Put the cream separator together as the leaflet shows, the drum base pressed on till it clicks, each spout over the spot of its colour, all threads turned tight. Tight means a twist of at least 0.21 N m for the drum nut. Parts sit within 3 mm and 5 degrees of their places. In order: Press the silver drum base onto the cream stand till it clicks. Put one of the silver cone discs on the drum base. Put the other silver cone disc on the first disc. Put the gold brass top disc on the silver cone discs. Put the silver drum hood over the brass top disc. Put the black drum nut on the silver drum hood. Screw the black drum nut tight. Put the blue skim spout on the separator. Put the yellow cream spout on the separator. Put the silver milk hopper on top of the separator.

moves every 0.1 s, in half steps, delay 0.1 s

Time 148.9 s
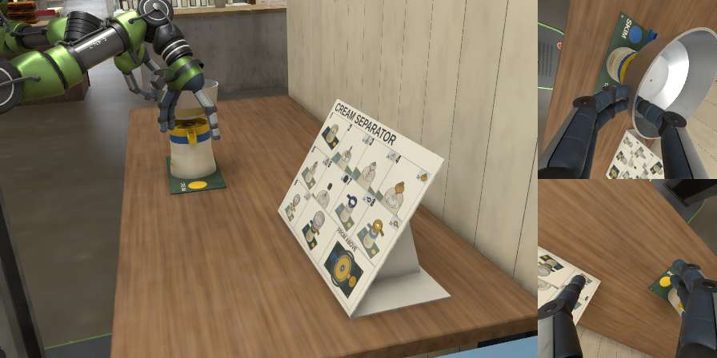C522 R453576512500600500416500555120t500431646i512568647m488568647e374538466 L418573583534591522577459549000t500508644i512495646m488495646e308527599

hold
L500500498
L500504496504498496500
L498508496505498491500
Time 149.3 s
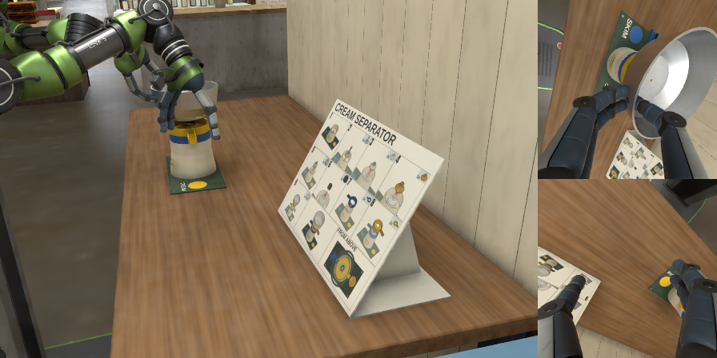C522 R453576512500600500416500555120t500431646i512568647m488568647e374538466 L418573583534591522577459549000t500508644i512495646m488495646e308527599

L497510494507500491500
L498510496
L498510498
L498512498
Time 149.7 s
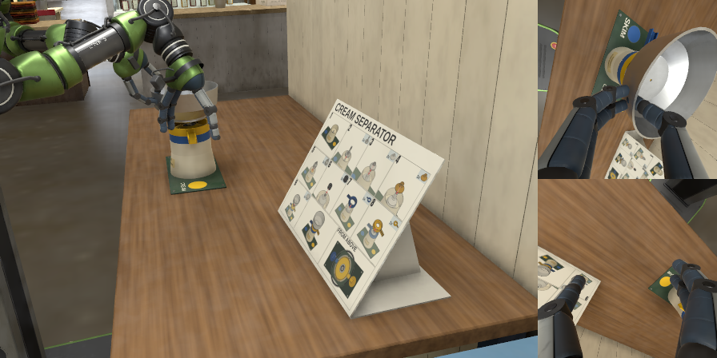C522 R453576512500600500416500555120t500431646i512568647m488568647e374538466 L418575583537589525575455548000t500508644i512495646m488495646e309527602

L498512498
L500512498
L500512498
L498512498
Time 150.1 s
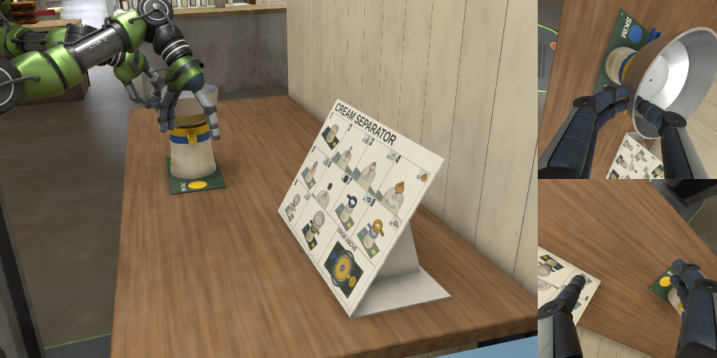C522 R453576512500600500416500555120t500431646i512568647m488568647e374538466 L418578583537589525575455548000t500508644i512495646m488495646e309527602

L498512498
L498512500
L500510500
hold
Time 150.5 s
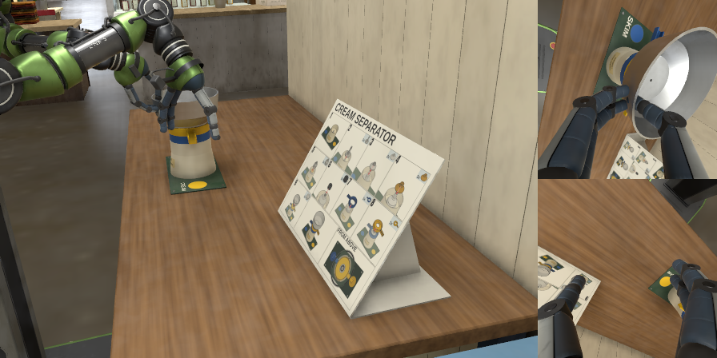C522 R453576512500600500416500555120t500431646i512568647m488568647e374538466 L418580583537589525575455548000t500508644i512495646m488495646e309527602

L498500498
hold
hold
hold
Lt500485492i500512495m500512495
